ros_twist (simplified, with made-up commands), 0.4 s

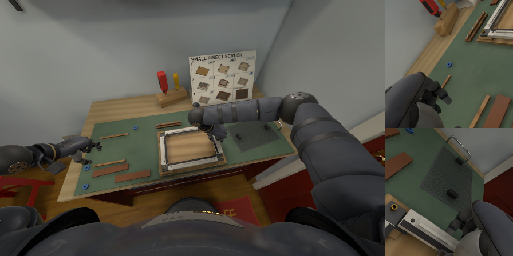R 459 -120 878, -8 -1 -100, 19 -98 0, 14, tips 15 27 124, 15 67 126, 6 45 63, -10 42 56, -22 42 51. L 335 404 957, 0 0 -100, -95 30 0, 24, tips 15 -20 125, 15 -74 126, 6 -44 74, -10 -40 66, -21 -39 60. Base. Head 0 55. Camera 122 0 1455, 57 0 -82, 0 -100 0

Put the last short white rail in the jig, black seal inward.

right_twist: {linear: {x: 0.001, y: 0.000, z: -0.012}, angular: {x: -0.02, y: 0.00, z: 0.02}}
right_gripper: {position: 0.000}
right_thumb: {thumb_x: 0.000, thumb_y: 0.000, thumb_z: 0.000}
right_index: {index_x: 0.000, index_y: 0.000, index_z: 0.000}
right_middle: {middle_x: 0.000, middle_y: 0.000, middle_z: 0.000}
right_ring: {ring_x: 0.000, ring_y: 0.000, ring_z: 0.000}
right_little: {little_x: 0.000, little_y: 0.000, little_z: 0.000}
left_twist: {linear: {x: 0.000, y: 0.000, z: 0.000}, angular: {x: 0.00, y: 0.00, z: 0.00}}
left_gripper: {position: 0.024}
left_thumb: {thumb_x: 0.000, thumb_y: 0.000, thumb_z: 0.000}
left_index: {index_x: 0.000, index_y: 0.000, index_z: 0.000}
left_middle: {middle_x: 0.000, middle_y: 0.000, middle_z: 0.000}
left_ring: {ring_x: 0.000, ring_y: 0.000, ring_z: 0.000}
left_little: {little_x: 0.000, little_y: 0.000, little_z: 0.000}
cmd_vel: {linear: {x: 0.000, y: 0.000}, angular: {z: 0.000}}
head: {pan: 0.00, tilt: 0.00}
